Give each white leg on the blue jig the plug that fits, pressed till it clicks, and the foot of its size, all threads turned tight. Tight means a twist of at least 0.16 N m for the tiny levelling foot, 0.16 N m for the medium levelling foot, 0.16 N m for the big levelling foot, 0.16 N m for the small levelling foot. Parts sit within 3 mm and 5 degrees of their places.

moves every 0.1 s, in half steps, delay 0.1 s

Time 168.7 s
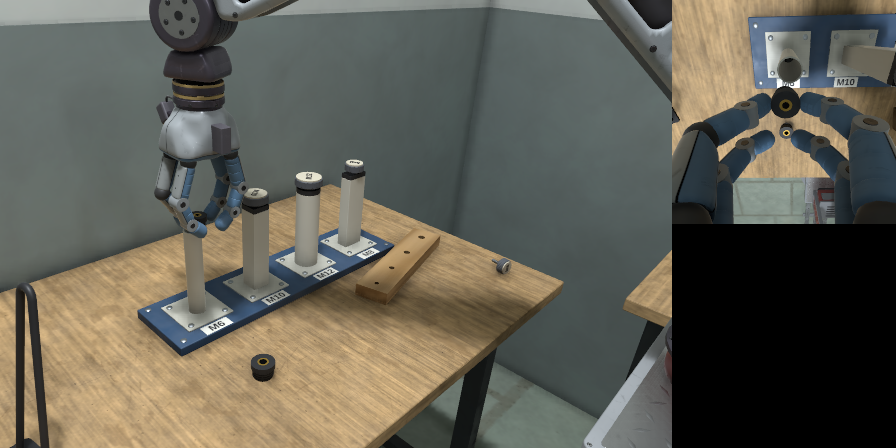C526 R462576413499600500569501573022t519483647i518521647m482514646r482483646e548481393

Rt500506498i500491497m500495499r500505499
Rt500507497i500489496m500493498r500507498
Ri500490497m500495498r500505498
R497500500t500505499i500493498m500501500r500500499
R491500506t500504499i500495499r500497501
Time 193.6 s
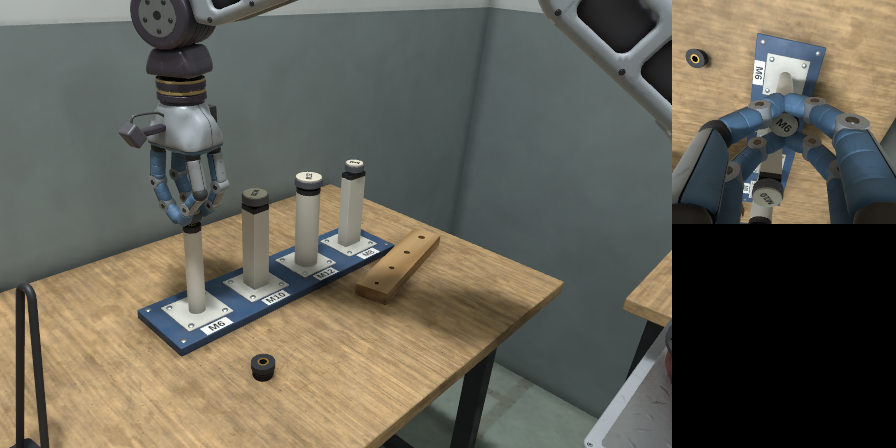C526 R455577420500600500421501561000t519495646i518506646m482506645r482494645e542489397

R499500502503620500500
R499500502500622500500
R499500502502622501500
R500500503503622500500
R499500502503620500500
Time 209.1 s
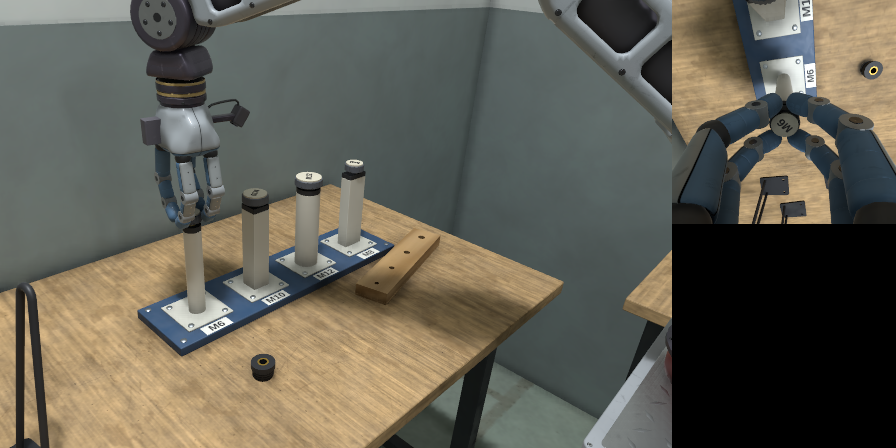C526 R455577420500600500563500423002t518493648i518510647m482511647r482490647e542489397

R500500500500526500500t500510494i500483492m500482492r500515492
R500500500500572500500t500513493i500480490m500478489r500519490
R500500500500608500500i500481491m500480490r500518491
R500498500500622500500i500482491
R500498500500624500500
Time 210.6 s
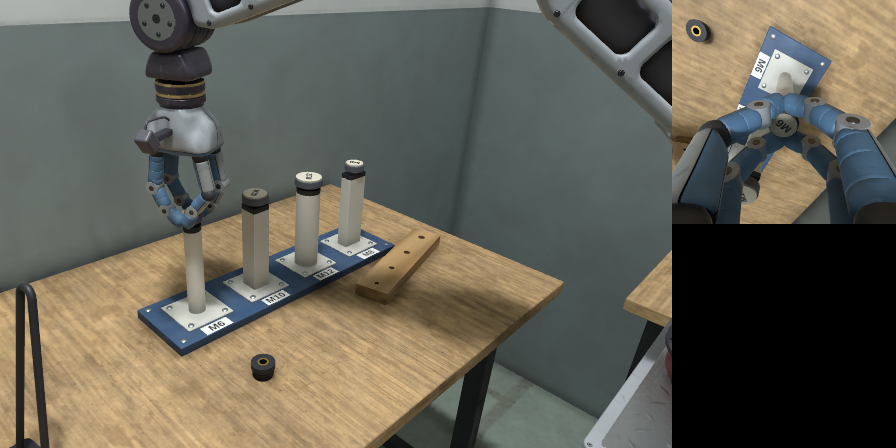C526 R455578420501600500407501537000t519495646i518506645m482506645r482494645e542490397

R502498501502624501500
R499498502501624498500
R500498500501624498500
R500498500501624498500
R500498500502624501500
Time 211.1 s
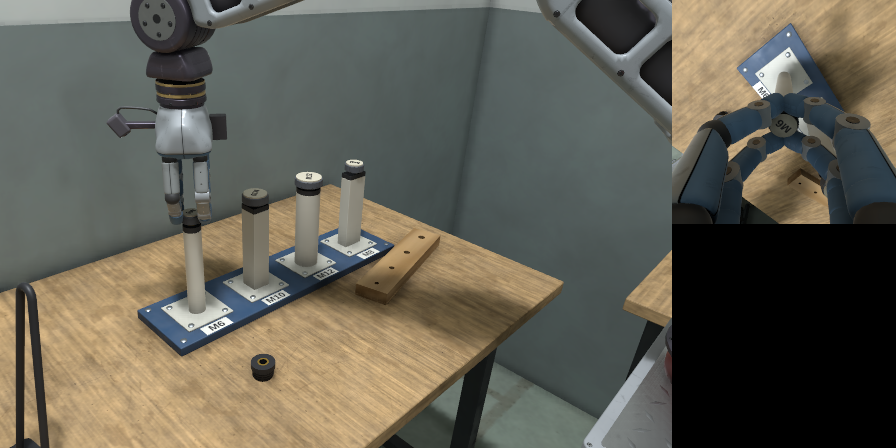C526 R455578420500600500491500600000t519495646i518506645m482506645r482494645e542489397

R499498502503624500500
R499498502503624500500
R499498502501624498500t499510495i500485492m500485492r500514493
R500498500502624501500t500503498i500494497m500494497r500506497
R499498502502608501500t500494500i500504500m500505500r500496500
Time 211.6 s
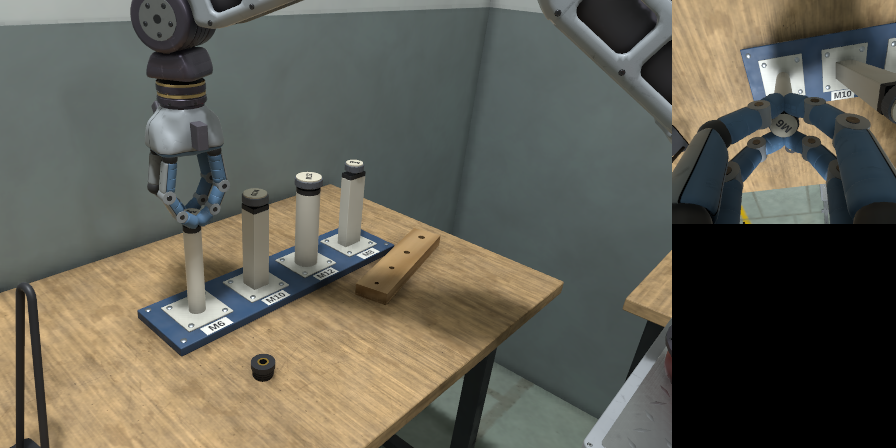C526 R455578420500600500585500553000t519495646i518506645m482506645r482494645e542489397

R499498502500578500500t500491501i500508501m500508501r500492501
R499500502500518500500t499491501i500509501m500509501r500491502
R502500501500446500500i500509501m500508501r500491502
R502500501500396500500t500498500i500505501m500506501r500496501
R500500500498378499500t500501500i500501500m500501500r500499500
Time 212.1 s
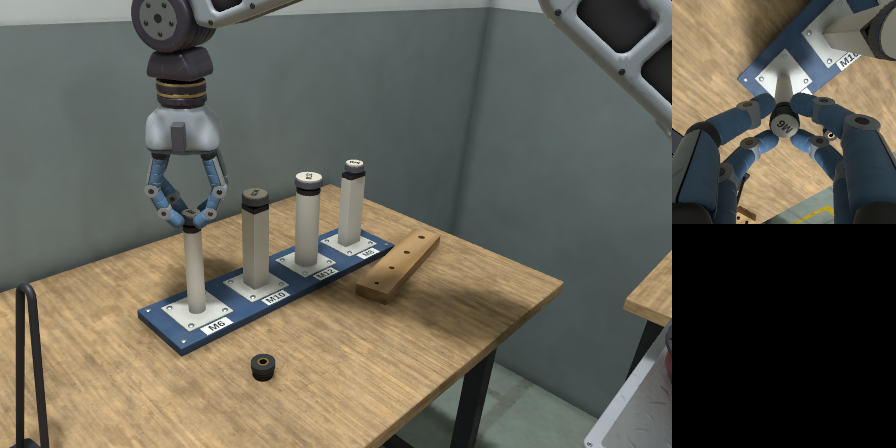C526 R455578421500600500598500518014t518485647i518514646m482515646r482486647e542489397

R500500500498376499500t500501500i500498500m500499500r500501500
R501500498498374499500i500498500m500498500
R501500498499374502500
R500500500499376502500r500501500
R500500500497376500500
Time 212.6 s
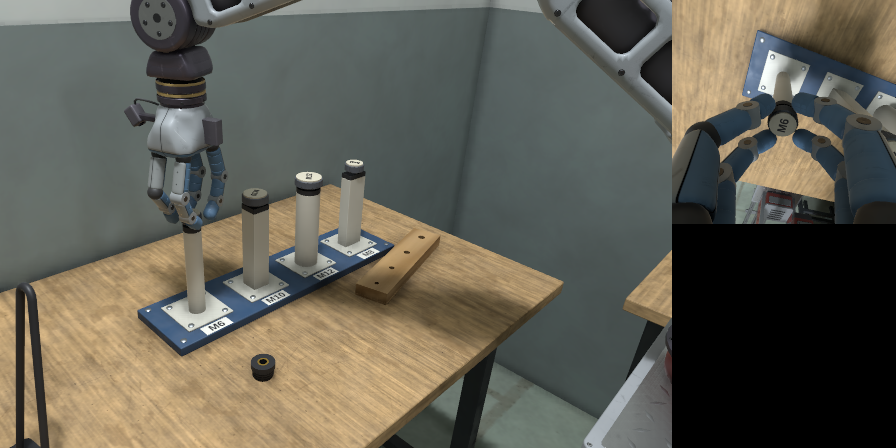C526 R455578420500600500528500596013t518485647i518515647m482515647r482485647e542489397

R500500500498376499500
R500500500500376500500
R500500500499376502500
R500500500497376500500
R500500500498376499500
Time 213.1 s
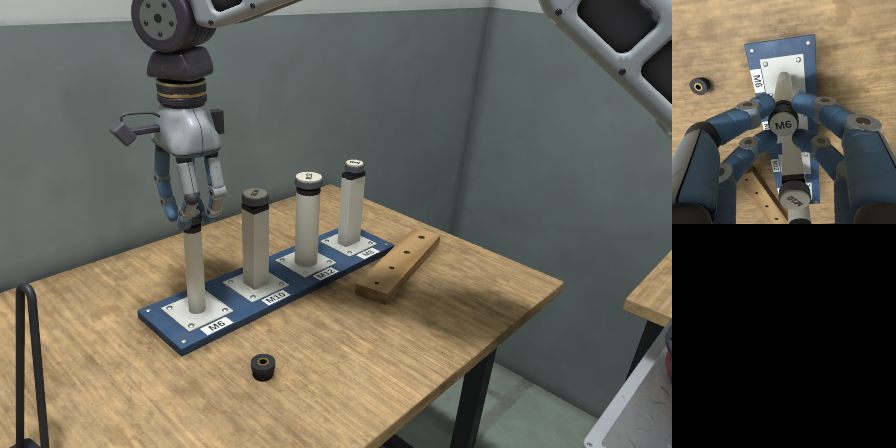C526 R455578420500600500420500560013t518485647i518515647m482515647r482486647e542489397

R500500500500376500500
R500500500500376500500
R500500500498376499500
R500500500498374499500
R500500500497374500500
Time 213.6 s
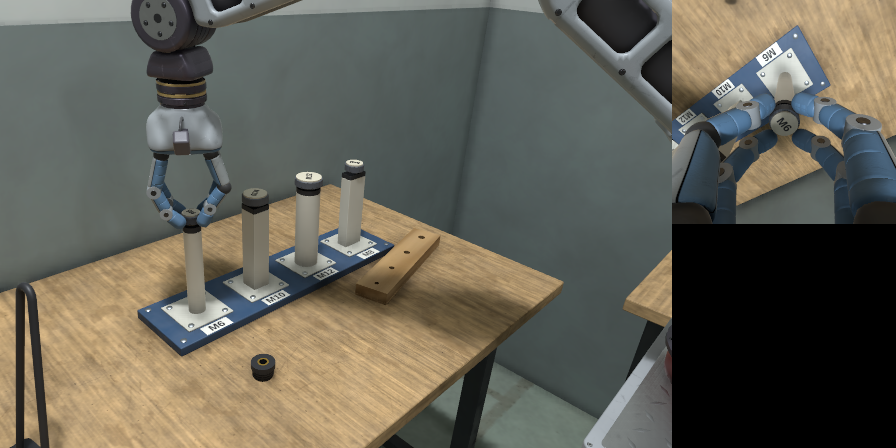C526 R455578420500600500406500466013t518485647i518515647m482515647r482486647e542489397

R500500500499376502500
R500500500499376502500
R500500500500376500500
R499500502498376499500
R500500500498376499500
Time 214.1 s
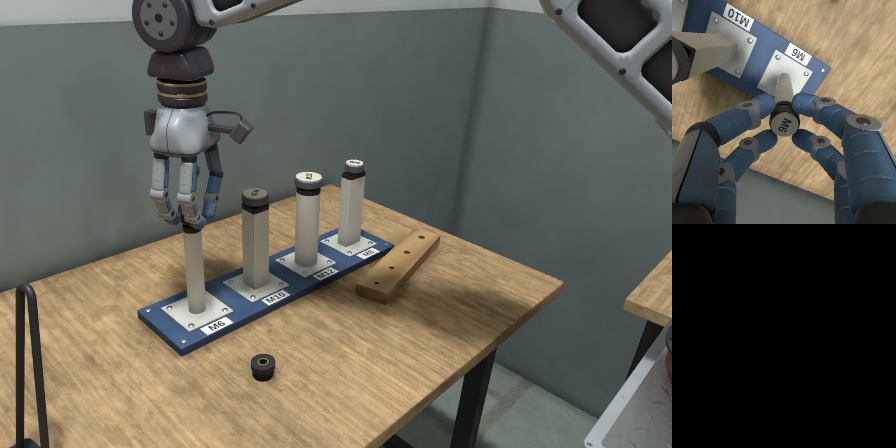C526 R455578420500600500499500400013t518485647i518515647m482515647r482486647e542489397

R500500500499376502500
R500500500499376502500
R500500500500396500500t500504500i500496500m500496500r500504500
R500500500500434500500t500505500i500495500m500495500r500505500
R501500498500470500500t500505500i500495500m500495500r500506500
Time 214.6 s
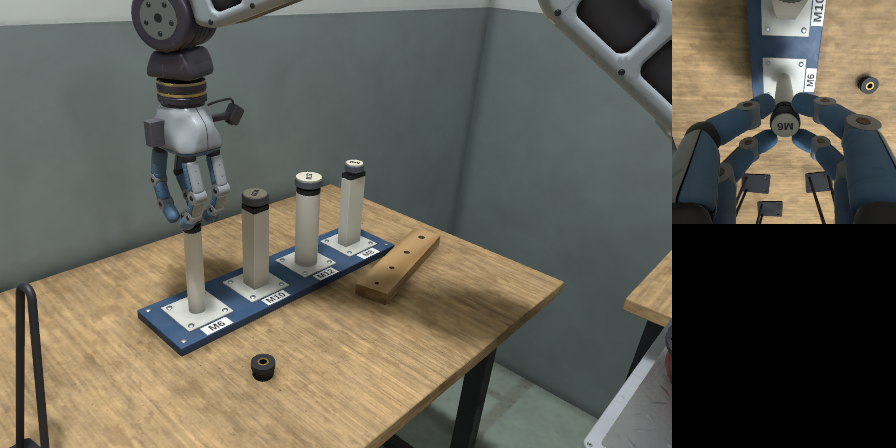C526 R455578421500600500584500446010t518487647i518513647m482513647r482487647e542489397

R500500500500490500500t500505500i500495500m500494500r500506500
Rt500505500i500495500m500499500r500501500
Rt500500499i500494500r500500499
Rt500503498i500494497m500493497r500507497
R500500500500514500500t500508496i500488494m500486494r500515494
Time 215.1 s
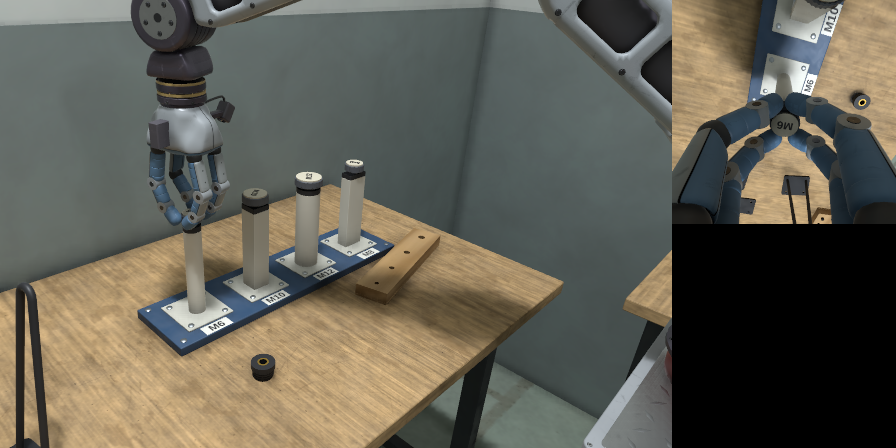C526 R455578420500600500588500453000t518492647i518508648m482511647r482489647e542489397

R500500500500540500500t500510496i500487493m500484493r500517493
R500500500500572500500m500485493
R500500500500598500500
R500500500501614498500i500487494m500486494
R500498500501618498500t500508496i500486493m500486493r500514493
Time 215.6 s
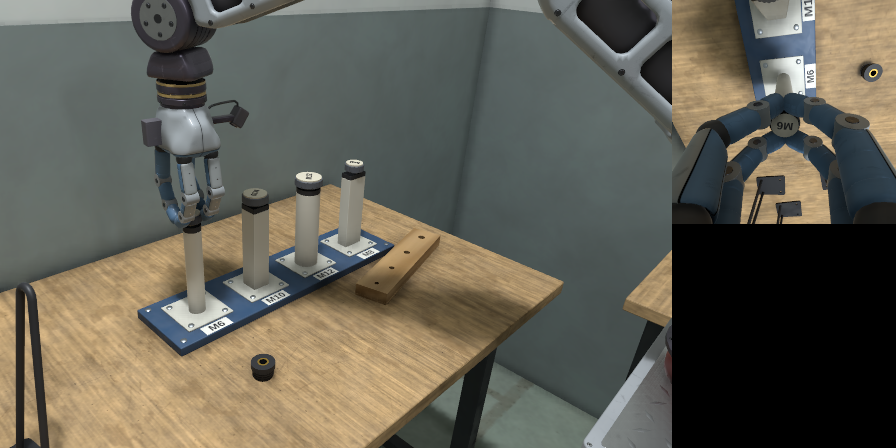C526 R455578420500600500558500419000t519494646i518506646m482507646r482494646e542489397

R500498500503620500500t500510495i500485492m500484492r500516492
R500498500502620501500t500511495i500483491m500482491r500518491
R500498500502620501500t499512494i500482490m500481490r500519490
R500498500500620500500
R500498500500620500500
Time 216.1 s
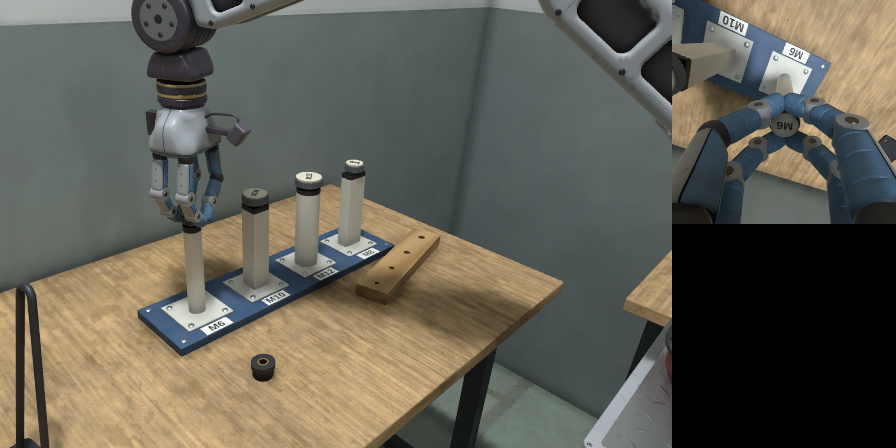C526 R455578420500600500448500414000t519495645i518506646m482507646r482495646e542489397

R499498502500620500500
R499498502501620498500
R499498502501620498500
R499498502503620500500
R499498502502620501500
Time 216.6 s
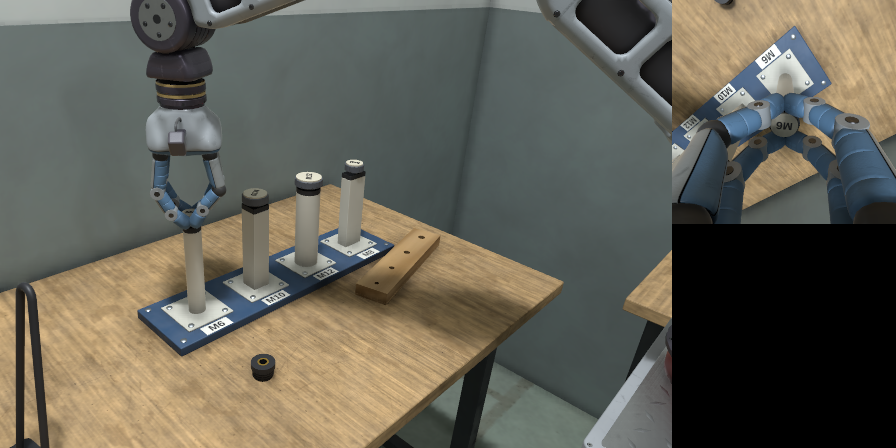C526 R455578420501600500400501504000t519495645i518506646m482506646r482495646e542489397

R499498502502620501500m500482491
R499498502502620501500
R499498502503620500500
R499498502501620498500
R499498502500616500500
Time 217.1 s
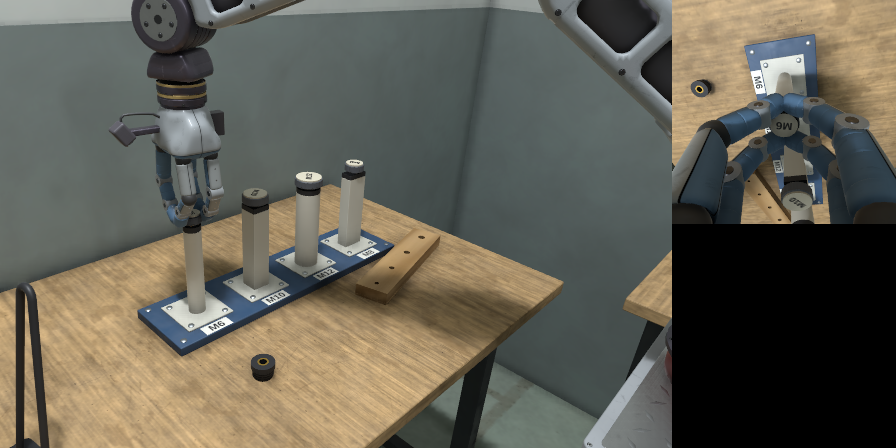C526 R455578420500600500446500584000t519494646i518505646m482507646r482495646e542489397

R499498502502610501500
R499498502503598500500
R499498502501584498500
R500498503500568500500i500486492
R500496503502552501500t500515493r500513492
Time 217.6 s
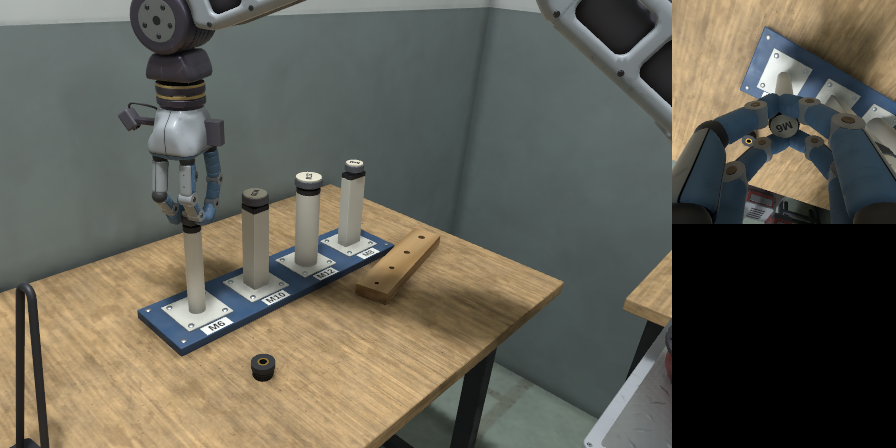C526 R455578420501600500538500593000t518491647i518501644m482510647r482500644e542490397

R500496503502534501500m500477489
hold
hold
hold
R500500500500500500500
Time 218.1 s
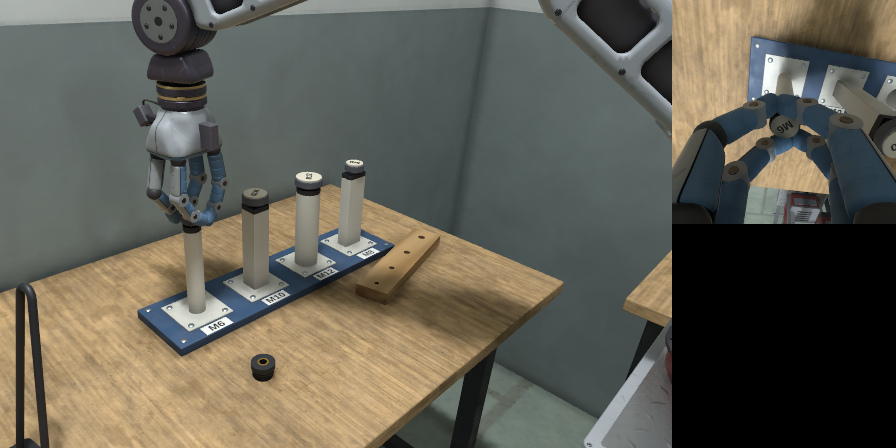C526 R455578420500600500554500584000t518490647i518500644m482511648r482502643e542489396

hold
hold
hold
R500500500500500500500
hold
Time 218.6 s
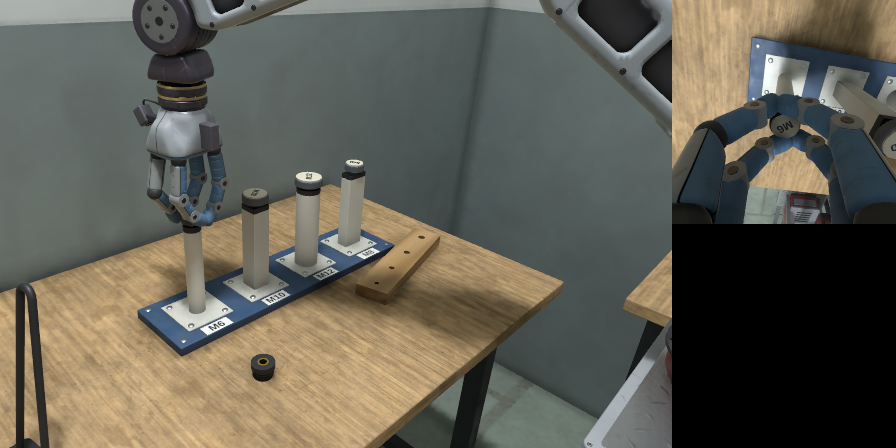C526 R455578420499600500554500584000t519491647i518501644m482511648r482501644e542489396

Ri500488492r500511493
Rt500514493m500478488r500510493
Rt500509495i500492495m500485493r500507495
R500498503500502497500t500501499i500499499m500497499r500501499
R500496503500504497500t500497500i500502500m500503500r500498500
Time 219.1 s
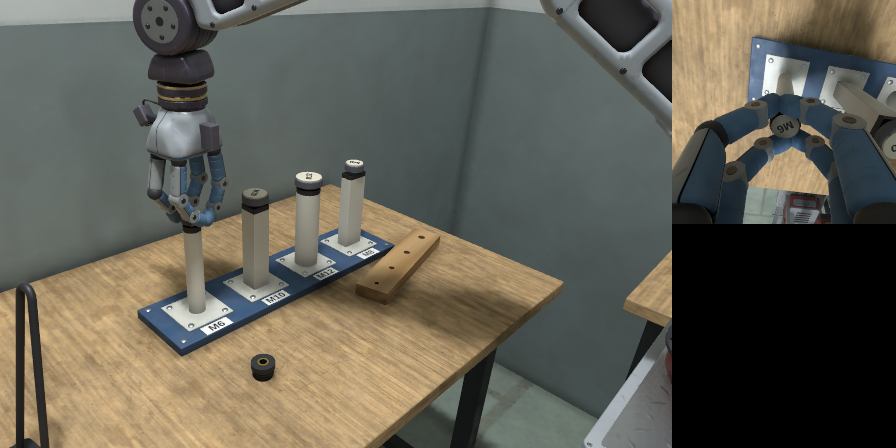C526 R455578420499600500554500584000t519492646i518502644m482510647r482500643e542489396

Rt500496500i500504500m500504500r500497500
Rt500497500i500505501m500503500r500496500
Rt500498500m500502500
Rt500497500i500507501m500503500r500494500
R500494500t500496500i500513502r500488502
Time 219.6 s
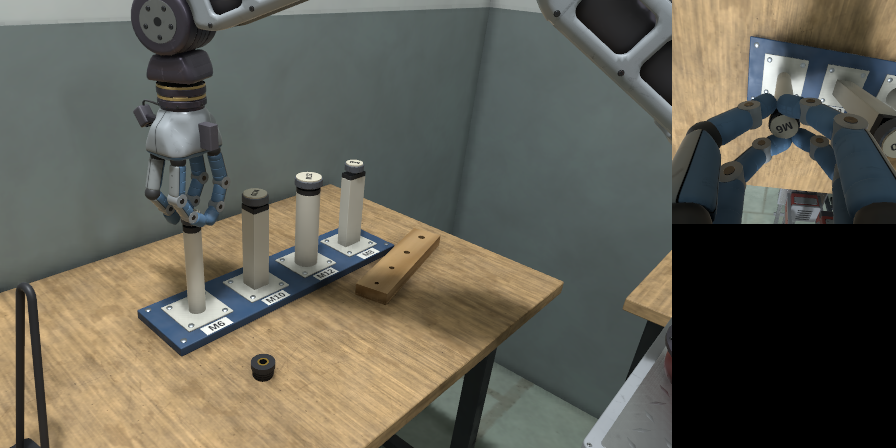C526 R455579420500600500555500584000t519487646i518502643m482515648r482499643e542489397

Rt500498500i500516503r500484503
Ri500519505m500500499r500482505
Rt500501500i500521506m500499499r500479506
Ri500522506r500478506
R500492500t500498500i500513502m500502499r500482503
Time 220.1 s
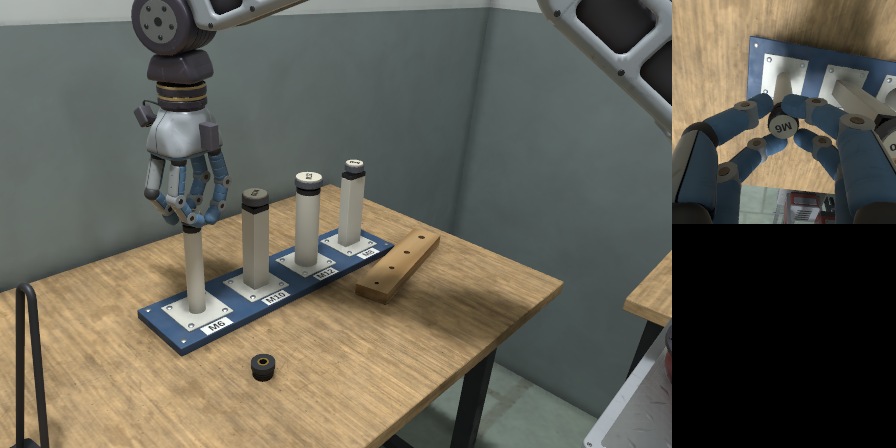C526 R455578420500600500555500584013t519484646i518513646m482516647r482489645e542489397

R500476500500500500500t500495500i500503499m500505500r500496500
R503454500501498506500t500492500i500501499m500508500r500498499
R515444496506494516500t500490500i500504499m500510500r500498499
R527442493509490529500t500489500i500508500m500511500r500494499
R535448489513486537500t500490500i500509500m500510500r500492500
